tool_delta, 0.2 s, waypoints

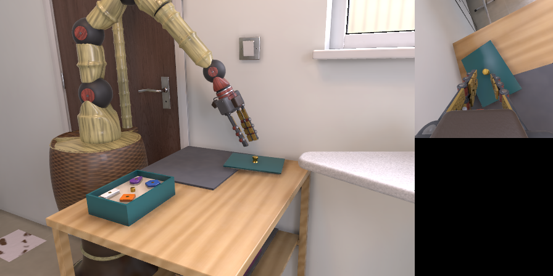R 140 327 1159, 43 90 -8, -68 26 -68, 35. Camera 436, -1 27 96, 100 3 0

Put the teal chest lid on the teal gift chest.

R500499503499497500499
